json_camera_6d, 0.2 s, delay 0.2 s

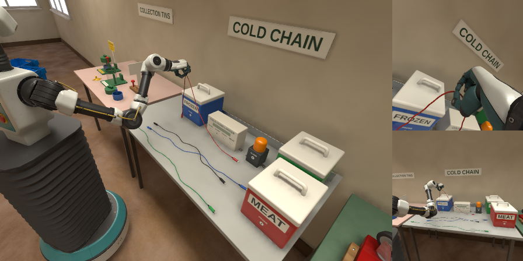R -52 -320 1127, 45 50 74, 75 -66 0, 0, tips 19 37 107, 20 50 108, 6 44 65, -10 42 58, -22 41 53. Base. Camera 771, 4 -80 -60
{"arm": {"position": [-0.052, -0.320, 1.127], "rotation": [-0.492, -0.552, 0.673, 0.748, -0.664, 0.001], "gripper": 0.000, "thumb": [0.019, 0.037, 0.107], "index": [0.020, 0.050, 0.108], "middle": [0.006, 0.044, 0.065], "ring": [-0.010, 0.042, 0.058], "little": [-0.022, 0.041, 0.053]}, "base": [0.000, 0.000, 0.000]}

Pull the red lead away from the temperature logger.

{"arm": {"position": [-0.117, -0.442, 1.124], "rotation": [-0.644, -0.497, 0.582, 0.569, -0.819, -0.070], "gripper": 0.000, "thumb": [0.019, 0.042, 0.104], "index": [0.020, 0.046, 0.105], "middle": [0.006, 0.044, 0.065], "ring": [-0.011, 0.042, 0.057], "little": [-0.021, 0.041, 0.053]}, "base": [0.000, 0.000, 0.000]}
